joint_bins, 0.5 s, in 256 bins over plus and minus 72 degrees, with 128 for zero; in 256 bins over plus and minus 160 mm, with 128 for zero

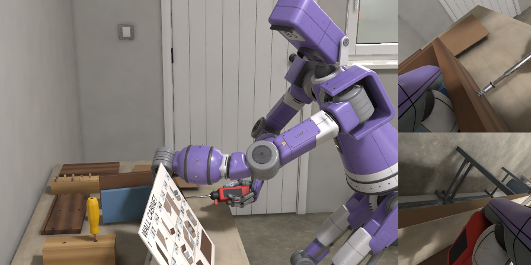R joints 57 35 -84 126 -23 -55 -48, 409 36 58, 99 8 -13, -14 83 -54, 35, tips 4 21 123, 22 68 125, 5 74 126, -14 65 121. L joints 88 13 -44 45 78 -78 -73, 617 66 44, 1 -1 -100, -5 100 -1, 10, tips 15 -34 124, 20 -60 125, 4 -59 125, -12 -58 121. Torso joints 395. Base. Camera 672 1686 791, -10 -95 -29, -99 10 -1

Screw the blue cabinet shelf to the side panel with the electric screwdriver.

129 128 128 127 129 129 128 53 128 128 128 128 128 128 128 128 128 128 128 128 128 128 128 128 128 128 128 0 128 128 128 128 128 128 128 128 128 128 128 128 128 128 128 128
